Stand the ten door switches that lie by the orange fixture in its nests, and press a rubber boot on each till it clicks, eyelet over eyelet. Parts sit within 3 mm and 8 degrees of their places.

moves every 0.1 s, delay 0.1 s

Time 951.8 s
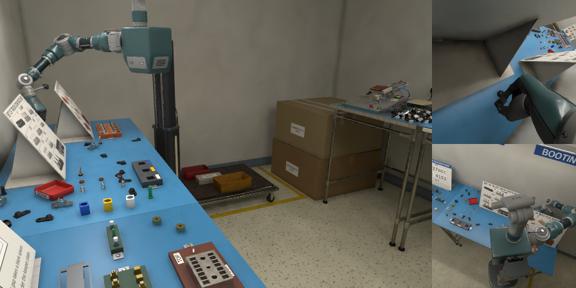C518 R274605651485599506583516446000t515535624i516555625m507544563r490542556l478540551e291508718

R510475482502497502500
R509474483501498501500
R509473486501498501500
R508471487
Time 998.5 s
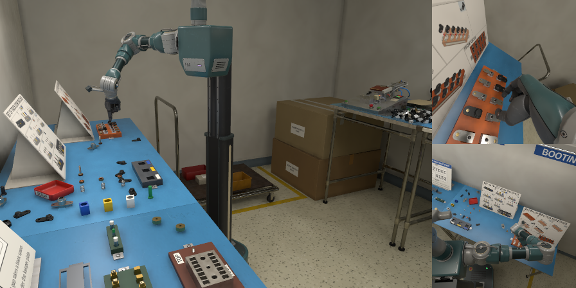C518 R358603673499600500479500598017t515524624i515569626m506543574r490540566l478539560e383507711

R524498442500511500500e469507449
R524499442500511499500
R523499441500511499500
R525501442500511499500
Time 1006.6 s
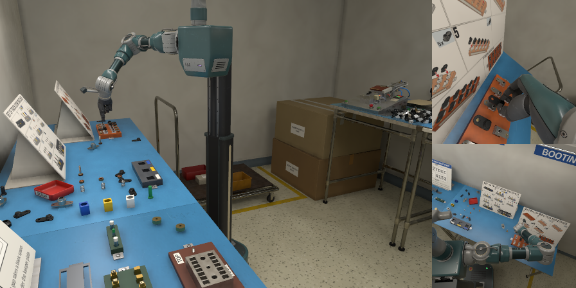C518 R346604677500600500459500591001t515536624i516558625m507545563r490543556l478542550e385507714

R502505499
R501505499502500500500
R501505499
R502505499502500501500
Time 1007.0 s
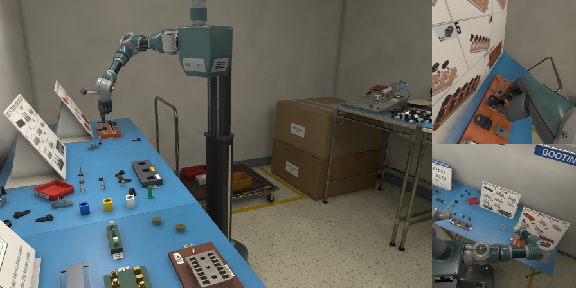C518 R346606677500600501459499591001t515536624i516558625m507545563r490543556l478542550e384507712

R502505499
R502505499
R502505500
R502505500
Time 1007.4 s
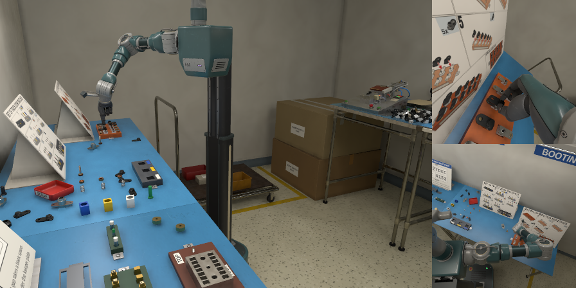C518 R346609676499600503459497591001t515536624i516558625m507545563r490543556l478542550e382507709

R501505500
R501506500
R501505500
R501505500
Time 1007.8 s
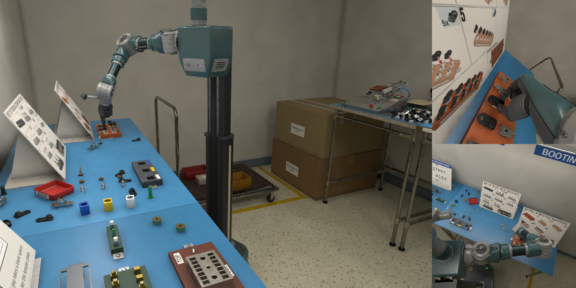C518 R347611676499600503459497591002t515536624i516559625m507545563r490543556l478542550e381508708

R502504500
R502503500
R502504500
hold
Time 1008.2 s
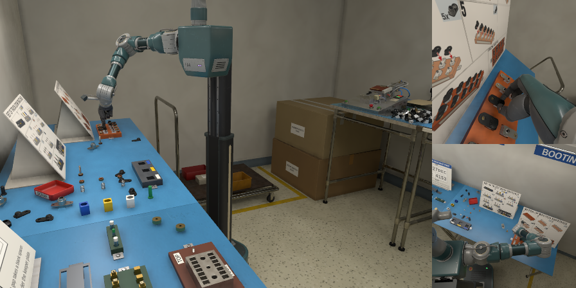C518 R346613676499600503459497591002t515536624i516559625m507545563r490543556l478542550e380508707

R501504500
hold
hold
R501500500
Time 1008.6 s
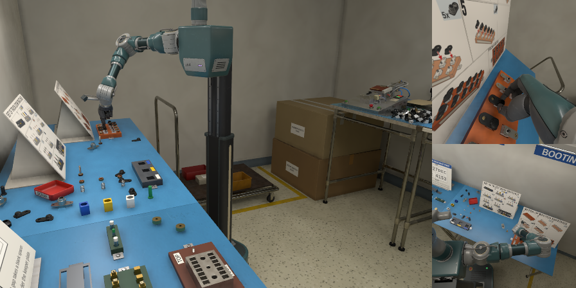C518 R346613676499600503459497591002t515536624i516560625m507545563r490543556l478542550e380508706

hold
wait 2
R501499500
hold
hold
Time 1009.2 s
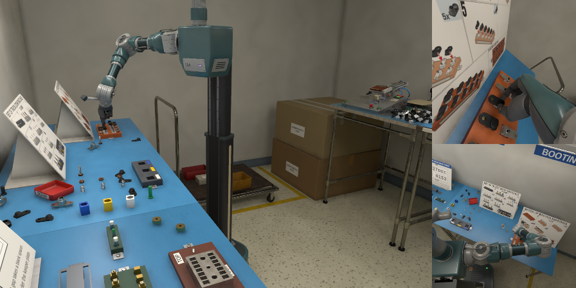C518 R346613676499600503459497591002t515536624i516560625m507545563r490543556l478542550e380508707

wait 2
Rt501505499i501494499
Rt500501500i500499500
Rt500499500i500501500
Rt500499500i500501500
Rt500498500i500502500
Rt500497500i500503500
Rt500491500i499507500m500500502r500499502l500499501
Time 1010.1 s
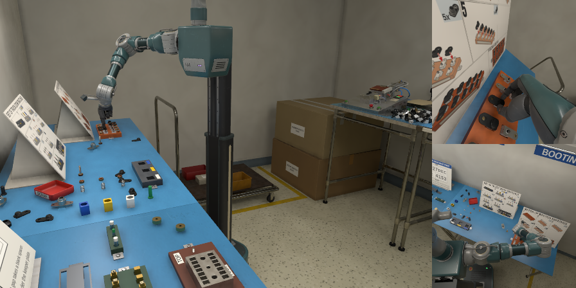C518 R346613676499600503459497591005t515533624i516562625m507545563r490543556l478542550e380508707

Rm500499506r500498506l501498505
Rr500500505l500498504
Rm499500505r500499503l501499505
R502495500499500500500m499501504r500500502l500499504
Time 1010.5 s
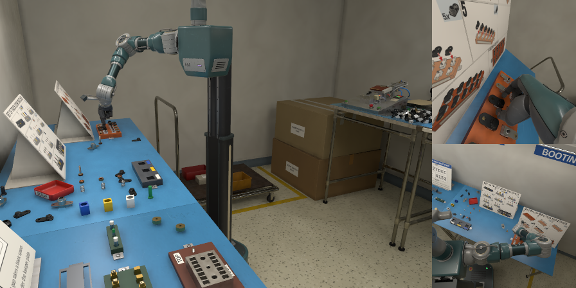C518 R346613676499600503459497591016t515525624i515569625m507544568r490542561l478540555e380508707

R502484500498500499500m500500502r500500502l501499504
R506478493497503499500m500500502r500500502l500500502
R512482479498510500500m500500502r500500502l500500502
R519488462499518500500r500500502
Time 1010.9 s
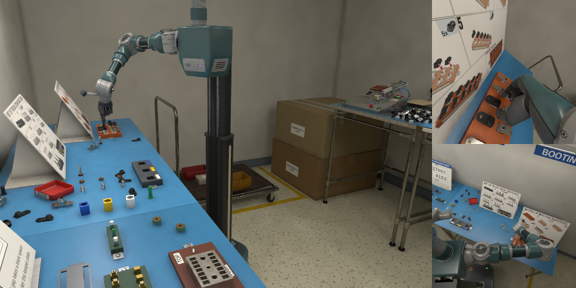C518 R348607674500600500462500593017t515525624i515569625m506544571r490541563l478539559e382507710

R523491448500524500500m500500502
R525493442500527499500r500499501
R527495441500528499500m500499501r500499501
R528495442500528499500m500499501e478504448
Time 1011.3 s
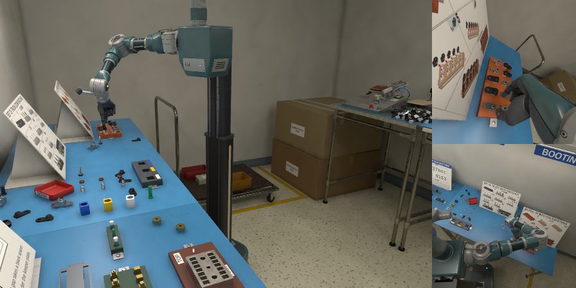C518 R357603653500600500496500600017t515525624i515569625m506544573r490541565l478539560e373509696

R528496442500528500500e482504448
R527497442500528500500
R527498442500528499500
R527499442499528499500
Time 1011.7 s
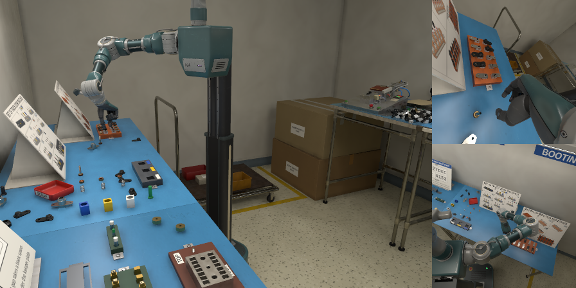C518 R368602629500600500535500594016t515525624i515569625m506543574r490540566l478539560e366512675

R527500442499528500500
R527501443499528500500
R527502442500528500500
R527503442499528500500
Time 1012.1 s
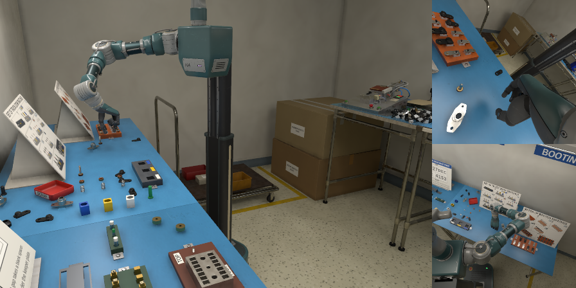C518 R379602605500600500569500572016t515525624i515569625m506543574r490540566l478539560e364516657

R527503442499528500500e505510465
R527504443499528500500e507510466
R527505442499528500500e508510467
R527506442499528500500e510512469
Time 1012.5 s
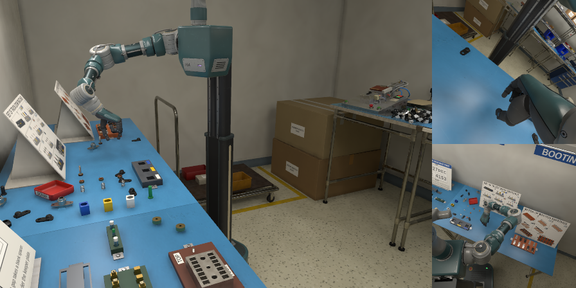C518 R390603580500600501592499539016t515525624i515569625m506543574r490540566l478539560e367521642

R526507442499528500500
R526508442499528500500
R526509442499528501500
R525510446499527501500
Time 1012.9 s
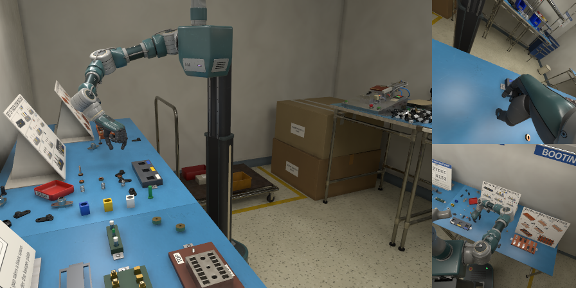C518 R401607556501600501600499500016t515525624i515569625m506543574r490540566l478539560e372526628

R522510451498524501500
R518510460498520501500
R513509471499515501500
R508509482499509501500
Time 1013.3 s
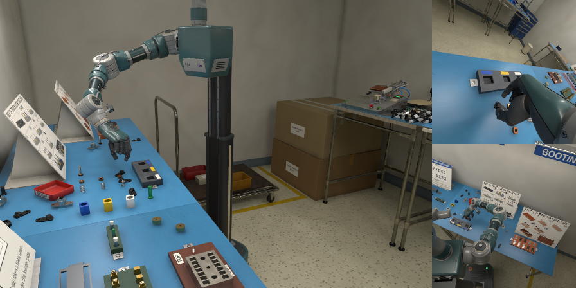C518 R410611537501600501595500468016t515525624i515569625m506543574r490540566l478539560e378530617

R504508492
R501507498
R501504500
R501502500
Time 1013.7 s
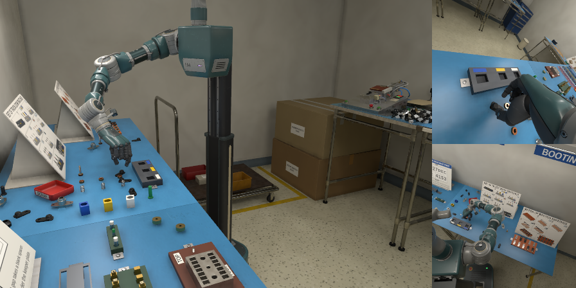C518 R411614534500600500593500464016t515525624i515569625m506543574r490540566l478539560e381532614

hold
hold
hold
R500509502
R499517502t501504500i501495499m500500499l501500499
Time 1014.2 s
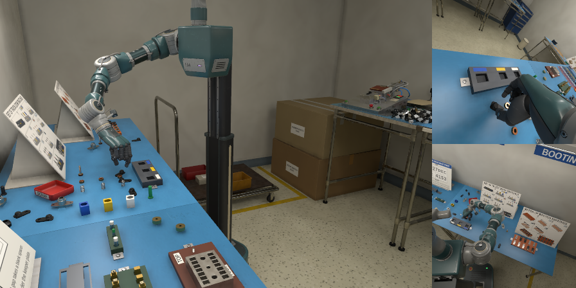C518 R411614534500600500593500464016t515525624i515569625m506543574r490540566l478539560e381533614

R500517502t500501500i500498500m500501500l501500500
R500511500t500501500i500498500
R501505500t500505499i500495499m500500499r500500499l500500499
Rt500501500i500499500m500500501r500500501l500500499
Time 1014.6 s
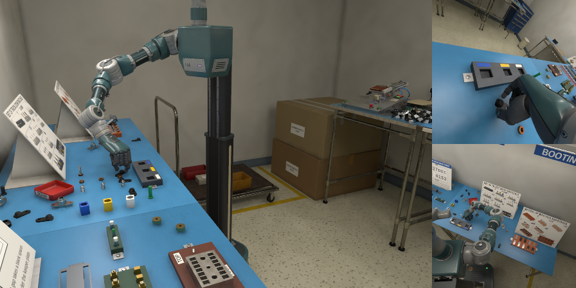C518 R410620534500600500593500464014t515527624i515567625m506544574r490540566l479539560e383536613

Rt500504499i500496499m500500499r500500499
Rt500498501i499503501m500500501r500500501l500500501
Rt500500501i500500501
Rt500502501i500497501
Rt500505500i500494500
Rt500505500i501493500
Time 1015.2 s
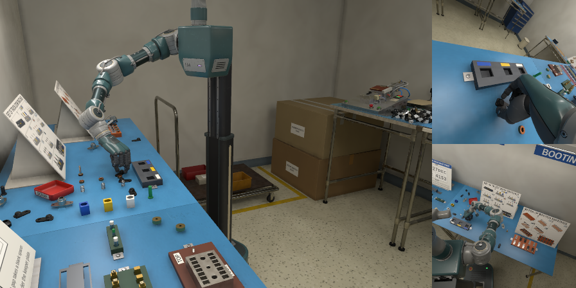C518 R410621534500600500593500464010t515529624i515564626m507543574r490540566l479539560e383537613

Rt500505500i501493500
Rt500501500i500498499
Rt501504498i501494497m500500499r500500499l500500499
Rt501509497i502491496m500500497r500500497l501500497
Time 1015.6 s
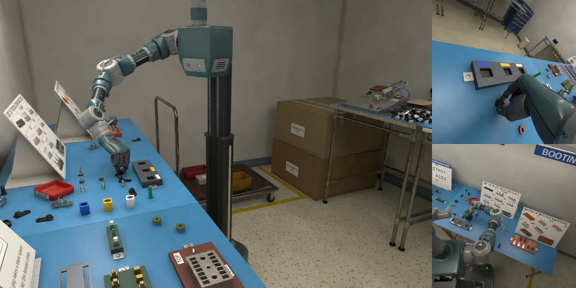C518 R411621534500600500593500464004t515533625i516559626m507544574r490540566l479539560e383537613

R502498501t501512496i502489496
R502488500m500500497r500500497l501500497
R500476502m500500497r500500497l501500497
R495470514m500500497r500500497
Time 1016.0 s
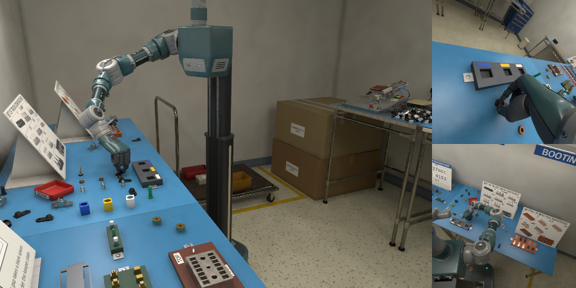C518 R411619534500600500593500464002t515534624i516557625m507544571r490540563l479539557e382536613

R489470529m500500497r500500497l500500498
R483469543m500500497r500500497l500500498
R480469551
R480475550m500500497r500501498l500501498
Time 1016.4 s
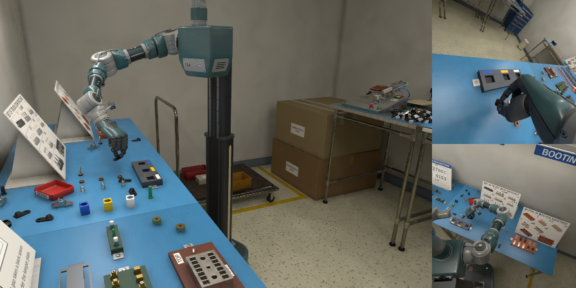C518 R406606544500600500593500464001t515535624i516557625m507544568r491540559l479539554e373527625

R484484542
R492492524i501491497m500500497
Rm500501498r499501499l500501499
hold
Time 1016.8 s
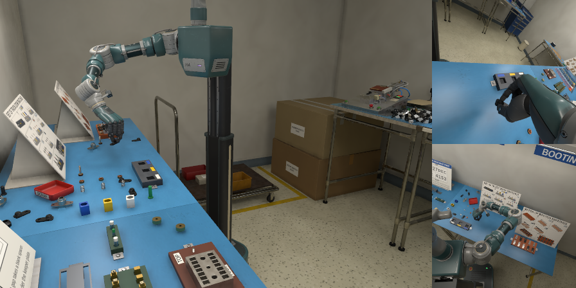C518 R398599562500600499593500463001t515535624i516557625m507544564r491541558l479540552e366521643

R501500499
Rt502510497r500501499l500501499
hold
R501500502
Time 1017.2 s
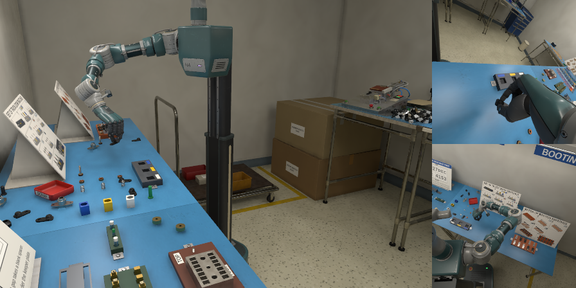C518 R398599561500600500593500464001t515535624i516557625m507545563r490541557l478541551e366521642

Rt501508498i501492498r500501499
R501500501t501504499i501496499r500501500l500500501
Rt500503499m500500501r500500501
Rm500499502r500500502l501499502
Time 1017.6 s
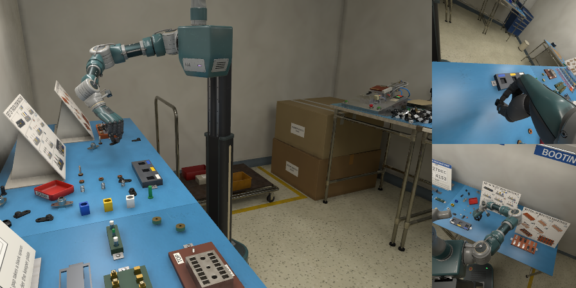C518 R398599562500600500593500464002t516535624i516558625m507545563r490543556l478542551e366521643

Ri500496499m500499503r500499502l501499502
Rr500499502 B503500500
B510499500
B521498500
